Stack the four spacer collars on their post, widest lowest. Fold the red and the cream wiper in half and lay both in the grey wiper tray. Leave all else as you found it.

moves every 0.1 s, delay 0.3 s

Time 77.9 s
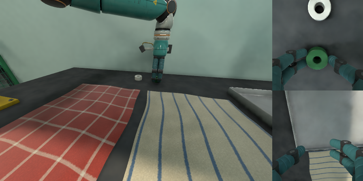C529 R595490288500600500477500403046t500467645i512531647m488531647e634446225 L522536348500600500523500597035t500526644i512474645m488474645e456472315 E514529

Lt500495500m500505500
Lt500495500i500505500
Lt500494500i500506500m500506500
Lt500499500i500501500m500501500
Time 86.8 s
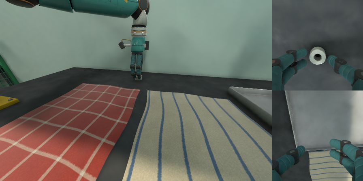C529 R595489288500600500477500403046t500467645i512531647m488531647e634446225 L501533353500600499523501597039t500528645i512472647m488472646e436472316 E514529

Lt500507501m500495501
Lt500501501i500500501m500499501
Lt500491499i500507499m500506499
Lt500498500i500503500m500503500
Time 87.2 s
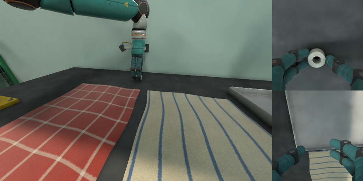C529 R595489288500600500477500403046t500467645i512531647m488531647e634446225 L501535353500600500523500597030t500524644i512476646m488476646e436473316 E514529

Lt500496500i500505500m500505500
Li500502500m500501500
Lt500491497i500507498m500506498
Lt500485495i500511497m500510497
Lt500484494i500512496m500511496
Li500512496m500512497
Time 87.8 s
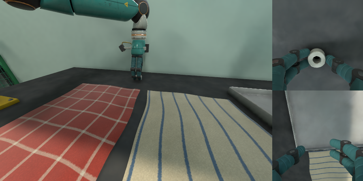C529 R595489288500600500477500403046t500467645i512531647m488531647e634446225 L501535353500600500523500597029t500523645i512478647m488477647e436473316 E514529

hold
Li500512496
hold
L500496500
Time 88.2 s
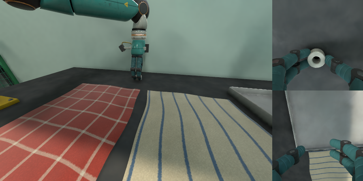C529 R595489288500600500477500403046t500467645i512531647m488531647e634446225 L501535353500600500523500597026t500521645i512479646m488478646e436473316 E514529

L499487499
L496478498
L485471492
L472470485
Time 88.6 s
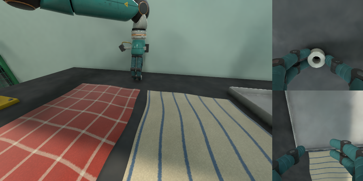C529 R595489288500600500477500403046t500467645i512531647m488531647e634446225 L501535353500600500523500597025t500521645i512479646m488478646e436473316 E514529

L457475478
L448484473
L444487471
L443487470
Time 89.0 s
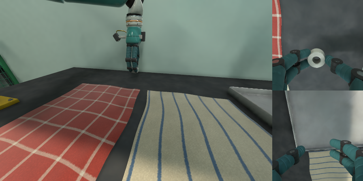C529 R595489288500600500477500403046t500467645i512531647m488531647e634446225 L495524349500600500523500597025t500521645i512479646m488478646e428467315 E514529

L444487470e444481469
L444488470
L444488470
L443488470
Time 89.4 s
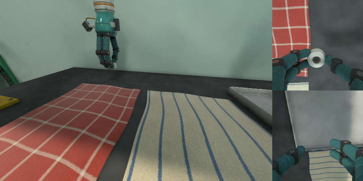C529 R595489288500600500477500403046t500467645i512531647m488531647e634446225 L472517337500600501523499597025t500521645i512479646m488478646e404462307 E514529

L444487471
L444487470
L444487470
L444488470
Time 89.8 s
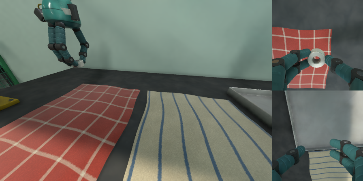C529 R595490288500600500477500403046t500467645i512531647m488531647e634446225 L451513325500600501523499597025t500521645i512479646m488478646e382453289 E514529

L444491470
L444495471e494473432
L448498473
L456500477
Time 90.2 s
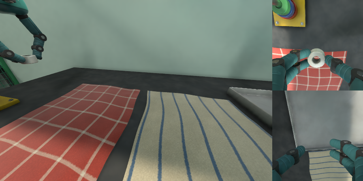C529 R595490288500600500477500403046t500467645i512531647m488531647e634446225 L424507310500600501523499597025t500521645i512479646m488478646e369439261 E514529

L468501483
L478501489
L489501494
hold
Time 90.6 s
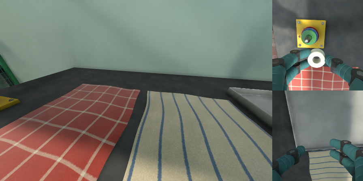C529 R595490288500600500477500403046t500467645i512531647m488531647e634446225 L403507299501600500523500597025t500521645i512479646m488478646e369429235 E514529

hold
hold
L500506501
L500512501
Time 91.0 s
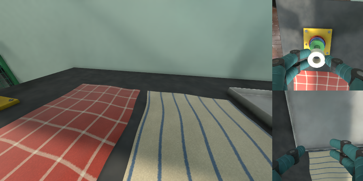C529 R595490288500600500477500403046t500467645i512531647m488531647e634446225 L397507295500600500523500597025t500521645i512479646m488478646e370427229 E514529

L500515500
L500515500
L500516500
L501517500e498505507
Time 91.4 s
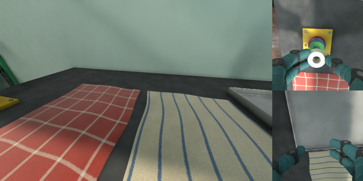C529 R595490288500600500477500403046t500467645i512531647m488531647e634446225 L397510296500600500523500597025t500521645i512479646m488478646e370428230 E514529

L500515500
L500511500
L500506500
hold
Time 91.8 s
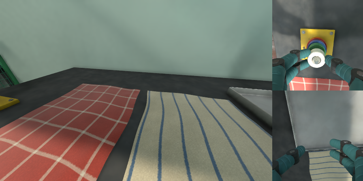C529 R595490288500600500477500403046t500467645i512531647m488531647e634446225 L397517296500600500523500597025t500521645i512479646m488478646e370428233 E514529

hold
L501502499t500492498i500506499m500506498
Lt500499500i500501500m500501500
L500501500t500502500i500498500m500498500
R498501500 L500499500t500503500i500497500m500497500
R489504501 L500490500t500503500i500496500m500496500
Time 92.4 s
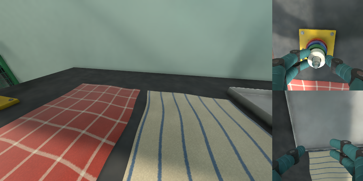C529 R595490288500600500477500403046t500467645i512531647m488531647e634446225 L397519296500600500523500597026t500521645i512479646m488479646e369429234 E514529

R477508503 L500479500t500508500i500492500m500492500
R462513505 L501467501
R450518506 L505460501t500506500
R440522508 L522463505i500497500e498503504
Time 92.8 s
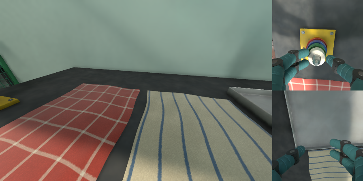C529 R592491288500600500477500403046t500467645i512531647m488531647e634446226 L397516296500600500523500597033t500525645i512475646m488475646e370428234 E514529

R436523508500501500500 L540474509e495509525
R435523508 L553491512
R435524508e467513553 L558505512
R434524508501500500500 L558516511
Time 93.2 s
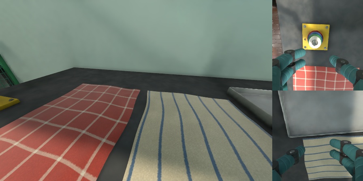C529 R573498290500600500477500403046t500467645i512531647m488531647e630451241 L401503296500600501523499597045t500532645i512469646m488469647e370428231 E514529

R434523508 L555524510
R435523507 L552530510500501499500
R436523507 L550532509
R440522506 L545529508
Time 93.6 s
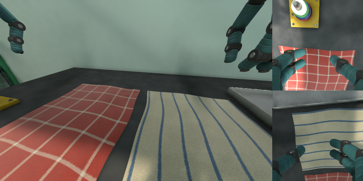C529 R542509292501600500476500403046t500467645i512531647m488531647e615457264 L427505302499600500523500597046t500532645i512469646m488469647e369435253 E514529

R447519505501501500500 L538525507e524528542
R461514504 L528518505
R474509503 L519512503
R487504502 L509506501
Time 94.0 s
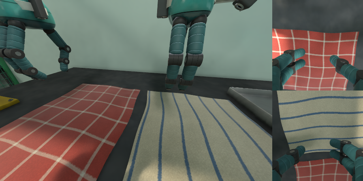C529 R515518294500600499476499403046t500467645i512531647m488531647e592464281 L447517306500600499524501597046t500532645i512469646m488469647e376451280 E514529

hold
L500500500
hold
B499501500
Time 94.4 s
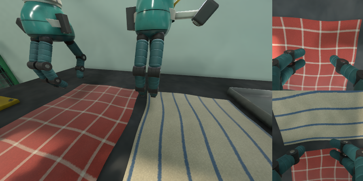C529 R505522295501600500475500403046t500467645i512531647m488531647e580467286 L454522308500600500524500597046t500532645i512469646m488469647e382457290 E514529

B496505500
B489513500
B483521500
R497500498 B479526500
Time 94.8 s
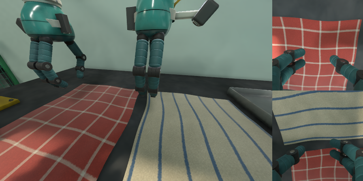C529 R505522295500600500475500403046t500467645i512531647m488531647e580467286 L454522308500600500524500597046t500532645i512469646m488469647e382457290 E514529

B478526500
B481522500
B488514500
hold
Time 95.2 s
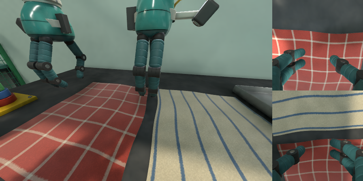C529 R505522295500600500475500403046t500467645i512531647m488531647e582467287 L454522308500600500524500597046t500532645i512469646m488469647e384457291 E514529

hold
hold
hold
hold
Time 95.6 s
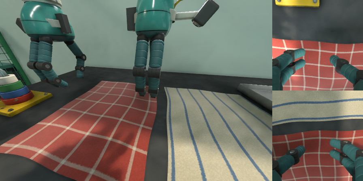C529 R505522295501600500475500403046t500467645i512531647m488531647e580467286 L454522308500600500524500597046t500532645i512469646m488469647e382457290 E514529

hold
hold
R499512498 L501512500
R497524496499501500500 L501524500499501500500
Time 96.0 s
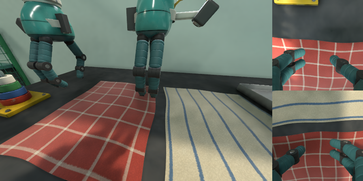C529 R505522295500600500475500403046t500467645i512531647m488531647e580467286 L454522308500600500524500597046t500532645i512469646m488469647e382457290 E514529

R497530495 L501529501498502501500
R498529496499501501500 L501528502
R499525497 L501525500
R500520499499500500500 L501520499
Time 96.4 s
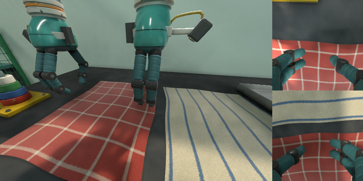C529 R505527294500600499475500403046t500467645i512531647m488531647e580470286 L454527308500600499524501597046t500532645i512469646m488469647e383460290 E514529

R500511499 L500511500
R500504500
Ri500501500 Lt500501501
hold
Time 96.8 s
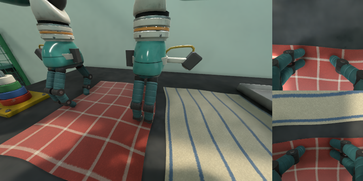C529 R504537292499600498474498403046t500467645i512531647m488531646e579476285 L455537308499600498526502597046t500531645i512468646m488468646e384466292 E514529

Rt500504500i500496500m500496500 Lt500497501i500504501m500504501
R500505500t500511500i500490500m500490500 Lt500491500i500511500m500511500
Rt500506499i500496499m500496499 Lt500495499i500504499m500505499
Rt500513497i500491498m500491498 Lt500487497i500510498m500510498
Rt500519495i500488497m500486497 Lt500482495i500514497m500514497
hold
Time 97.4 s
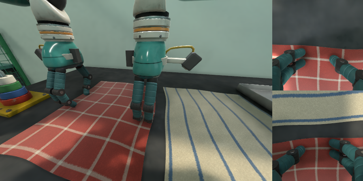C529 R504537293499600498474498403043t500468646i512528647m488529647e579477285 L455537308499600499526502597044t500530646i512470647m488470647e384466292 E514529

R500504499t500515496i500491498m500490498 L500504501t500488497i500515498m500508498
Rt500510497i500492498m500490498 L500503503t500493498i500516498m500507498
R501502503t500505499m500492499 Lt500495499i500516498m500506499
R501501503t500502501i500496500m500493500 L500502504501501499500
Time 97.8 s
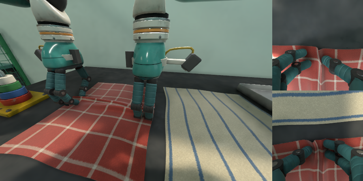C529 R504538292499600498474498403017t500484642i512517644m488519644e579477285 L455537308499600497526503597020t500514641i512473645m488482644e384466293 E514529

Rt500498502i500499501m500497501 Lt500499501i500513498m500501501
R501500502t500496503i500501502m500499502 L501501502t500502502i500508499
R501500502i500502502 Lt500504503i500505500m500497502
Rt500496502m500500501 L500500501t500504503i500501501
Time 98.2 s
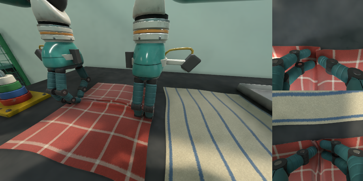C529 R504538292499600497474497403006t500490641i512512643m488514644e579477285 L455537308499600497526503596007t500509640i512481645m488488643e384466292 E514529

R501501501t500497502m500500501 Lt500504502
R501501501i500501501 Lt500504502i500500501m500498501
Rt500497501i500502501m500501501
Lt500504502m500498501
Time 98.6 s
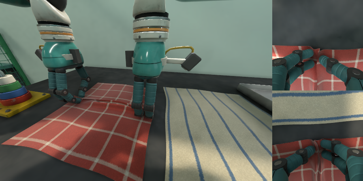C529 R504537292499600498474497403011t500486643i512513645m488514645e579477285 L455537308499600498526502596009t500511643i512484645m488486645e384466292 E514529

Rt500501500i500498500m500498500 Lt500500501i500503500m500501500
Rt500507498i500495499m500494499 Lt500495499i500506499m500505499
Rt500511496i500492497m500491497 Lt500491496i500509497m500509497
Rt500510496i500492497m500491497 Lt500491496i500510497
R501500501t500508497i500493498m500493498 Lt500493497i500509498m500507498
Ri500495499 L500499500
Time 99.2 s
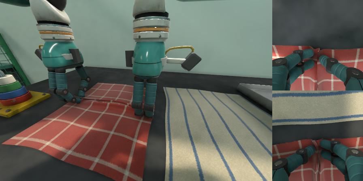C529 R504537292499600498474498403009t500486644i512513645m488513645e579477285 L455537308499600498526502596009t500511644i512485646m488487645e384466292 E514529

R500497500m500495498 L500497500
R500495500t500506498i500494498m500494498 L500496500t500495498i500505498m500506498
R500493500 L500494500t500494498i500505498
R500492500m500494498 L500493500
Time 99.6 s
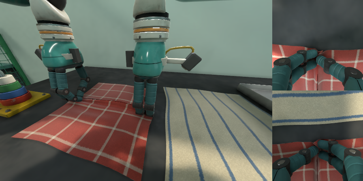C529 R504537292500600498474498403000t500493642i512508644m488508644e579477285 L455537308500600498526502596000t500506641i512492644m488492644e384466292 E514529

R500494500t500507497i500494498m500494498 L499494500
Lt500494498m500505499
Li500505498
Ri500493498m500493498 Li500506498m500506498
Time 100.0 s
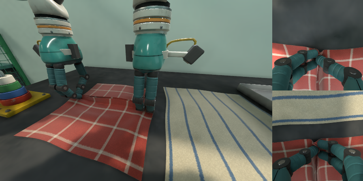C529 R504534292500600498474498403000t500493642i512508645m488507644e579475285 L455534308499600498526502596000t500505642i512493644m488493644e384465292 E514529

R500500500 Lt500493497
R499494500t500508497 L501494500m500507498
R498484500i500493497m500493497 L502485500i500506498
R497475500t500509496 L502476500i500507498
R498469500 L501470499t500492497m500507497
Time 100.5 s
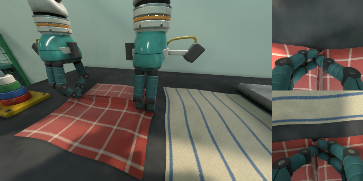C529 R504534292500600498474498403000t500492643i512507645m488507645e579475285 L455534308499600498526502596000t500505642i512493645m488493645e383464292 E514529

R499460500 L501461500
R499449500 L501452500i500507497m500507497e501477498
R499442500 L501445500t500491496i500508497e503475499
R500439501500500501500e500451496 L501442501m500508497
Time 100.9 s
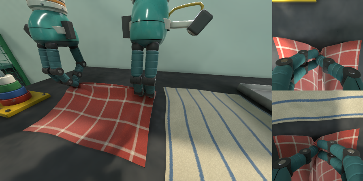C529 R503523293500600498474498403000t500492643i512507645m488507645e579469286 L455522308500600498526502596000t500505643i512493645m488494645e383460291 E514529

R510445505501500501500e507453492 L509446505500499500500
R524454511502500500500e518458486 L522453511502499500500
R538472518503500499500e529474483 L536470517503500500500
R548486524504500499500e535486481 L546486522504500499500
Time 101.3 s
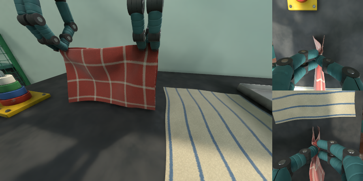C529 R504498293499600499474499403000t500492643i512507645m488507645e578454286 L456499308500600499526501596000t500505643i512494645m488494645e384451290 E514529

R552499525504500498500e537501482 L551499523505499499500t500490495
R552502525505499498500 L552502524506499499500
R552501525506499498500 L552501524506500498500
R552501525505500498500 L551502524506500498500i500508496
